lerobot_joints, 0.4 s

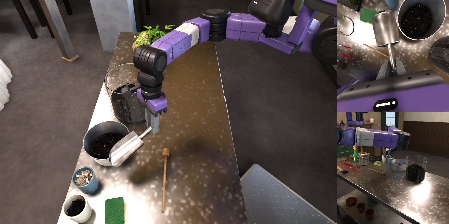R joints -12 81 -83 92 -94 87 20, 608 491 193, -11 15 -98, 99 -11 -12, 21. Torso joints 550. Camera 213 772 837, 48 -44 -76, -68 -73 -1
{"j1.pos": -11.9, "j2.pos": 81.3, "j3.pos": -83.4, "j4.pos": 91.8, "j5.pos": -94.5, "j6.pos": 87.2, "j7.pos": 19.8, "grip.pos": 19, "t1.pos": 550.3}

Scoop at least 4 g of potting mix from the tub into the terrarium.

{"j1.pos": -13.7, "j2.pos": 81.4, "j3.pos": -80.6, "j4.pos": 90.0, "j5.pos": -91.1, "j6.pos": 87.6, "j7.pos": 48.6, "grip.pos": 0, "t1.pos": 550.3}
